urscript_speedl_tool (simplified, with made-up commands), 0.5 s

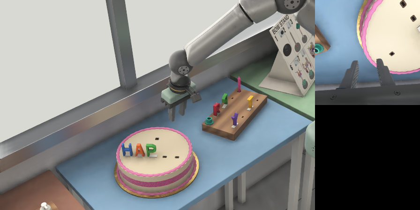R -31 940 1313, -14 98 17, -78 0 -63, 34. Camera 1882, -6 56 82, 99 10 0

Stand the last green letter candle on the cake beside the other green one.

speedl(in_tool([-0.040, -0.230, 0.044, 0.26, 0.00, 1.21]), a=5)
rq_move(176)
